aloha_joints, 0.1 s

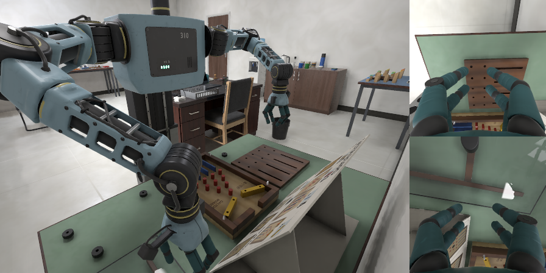R joints 85 46 -118 85 89 -59 -149, 492 -266 858, -1 1 -100, -99 -16 0, 50, tips 19 -34 131, 19 33 131, -19 33 131, -19 -33 131. L joints 72 105 -99 129 76 -66 -156, 288 412 929, 0 0 -100, 100 -3 0, 30, tips 18 23 131, 19 -23 131, -19 -23 131, -19 23 131. Torso joints 781. Base. Camera 722 -417 1256, -68 61 -41, 67 74 -2
[1.253, 1.839, -1.732, 2.248, 1.331, -1.153, -2.724, 0.27, 0.018, 0.023, 0.131, 0.019, -0.023, 0.131, -0.019, -0.023, 0.131, -0.019, 0.023, 0.131, 1.484, 0.802, -2.053, 1.489, 1.560, -1.021, -2.597, 0.45, 0.019, -0.034, 0.131, 0.019, 0.033, 0.131, -0.019, 0.033, 0.131, -0.019, -0.033, 0.131, 0.781, 0.000, 0.000, 0.000]

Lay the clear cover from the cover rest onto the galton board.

[1.252, 1.837, -1.733, 2.247, 1.329, -1.151, -2.723, 0.27, 0.018, 0.023, 0.131, 0.019, -0.024, 0.132, -0.019, -0.024, 0.131, -0.019, 0.023, 0.131, 1.473, 0.857, -2.052, 1.328, 1.646, -1.014, -2.695, 0.46, 0.019, -0.035, 0.131, 0.019, 0.034, 0.131, -0.019, 0.034, 0.131, -0.019, -0.034, 0.131, 0.781, 0.000, 0.000, 0.000]
